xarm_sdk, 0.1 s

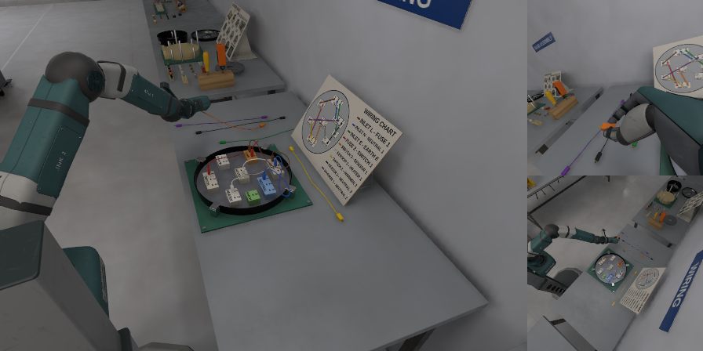R 660 -481 204, 84 0 -54, 1 -100 1, 1, tips 15 35 125, 16 58 126, 7 45 63. Base. Camera -423 -265 766, 69 -32 -65, -42 -91 0
arm.set_servo_cartesian([659.6, -481.1, 203.7, 178.8, -57.4, 1.5])
arm.set_gripper_position(13)
arm.move_thumb(14.5, 35.4, 124.7)
arm.move_index(16.3, 58.4, 125.9)
arm.move_middle(6.9, 45.2, 63.4)
base.move(0.0, 0.0, 0.0)

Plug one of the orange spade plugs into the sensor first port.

arm.set_servo_cartesian([641.0, -494.9, 263.1, 179.5, -55.4, -0.1])
arm.set_gripper_position(0)
arm.move_thumb(15.9, 45.2, 122.0)
arm.move_index(17.7, 49.4, 123.0)
arm.move_middle(6.8, 45.3, 63.4)
